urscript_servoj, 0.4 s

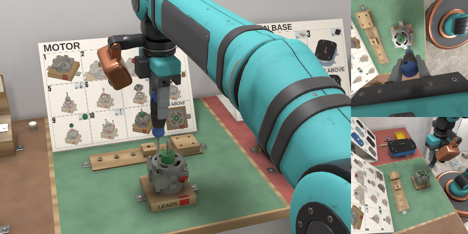R joints 8 -15 104 0 91 -92, 492 -61 254, 0 0 -100, -99 11 0, 33. Camera -180 280 655, 76 -43 -49, -48 -88 2
servoj([0.1391, -0.2682, 1.8237, -0.0042, 1.5817, -1.5975])
rq_move(179)

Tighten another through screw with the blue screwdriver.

servoj([0.1348, -0.2692, 1.8283, -0.0021, 1.5903, -0.5510])
rq_move(253)
